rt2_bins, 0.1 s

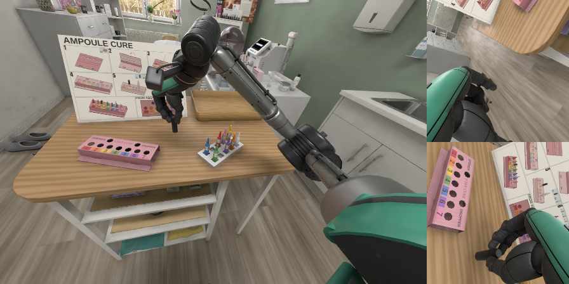R 544 -147 965, 5 -20 -98, 86 51 -6, 8, tips 16 36 124, 23 60 125, 6 59 125, -10 42 56, -22 42 51. L 485 377 949, 19 28 -94, -82 57 1, 61, tips 15 5 124, 15 -99 126, 6 -44 74, -10 -40 66, -21 -39 60. Base. Head -30 28. Camera 188 -45 1199, 63 -44 -65, -48 -87 12

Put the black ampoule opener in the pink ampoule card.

0 136 141 128 128 128 142 255 128 128 128 128 128 128 128 128 128 128 128 128 128 128 128 128 128 128 128 128 128 92 128 128 128 128 128 128 128 128 128 128 128 128 128 128 128 128 128 128 128 128
